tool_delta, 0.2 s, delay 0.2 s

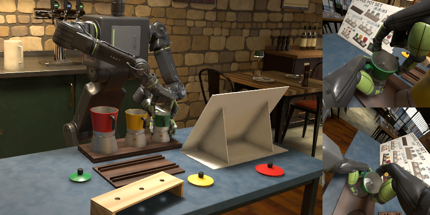R 32 445 1554, 1 100 -1, 96 0 30, 57, tips 12 11 124, 24 85 126, 6 82 125, -10 43 56, -22 42 51. L 31 518 1562, -6 62 -78, -100 1 8, 55, tips 11 -12 124, 24 -79 126, 7 -84 126, -10 -43 56, -22 -42 50. Base. Camera 567, 2 26 97, 100 -6 0

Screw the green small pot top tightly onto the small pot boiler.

R502499500500500487484t514526496i497485499m499492499r500500500l500500500 L493500493501499498511t501509500i500492500m500492500r500500501l501501500 B500500500
